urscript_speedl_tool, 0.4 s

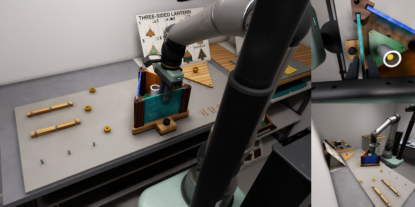R 59 510 671, -9 99 -5, -48 0 88, 18. Base. Camera 660, 4 63 77, 100 -6 0

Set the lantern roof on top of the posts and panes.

speedl(in_tool([-0.082, 0.067, -0.117, -0.02, -0.03, 0.15]), a=5)
rq_move(214)
set_base([0.000, 0.000, 0.000])
